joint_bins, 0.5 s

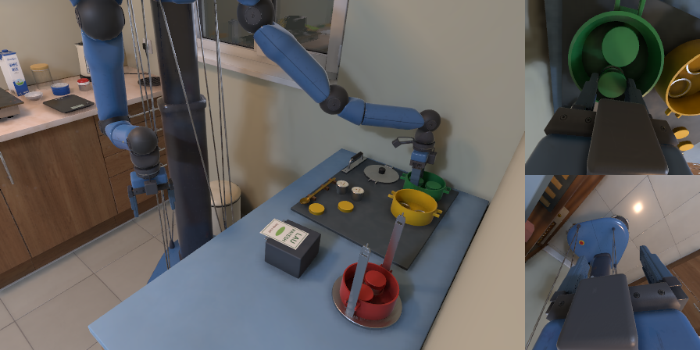R joints -14 -24 134 0 -109 14, 270 -170 79, 0 0 -100, 0 -100 0, 94. L joints 61 41 47 2 -83 -27, 381 734 55, 7 5 -100, 56 -83 0, 50. Torso joints 733. Base. Camera 1140 -186 716, -78 32 -53, 37 93 3

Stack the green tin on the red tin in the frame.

128 128 128 128 128 128 255 128 126 139 128 119 128 176 128 128 128 128
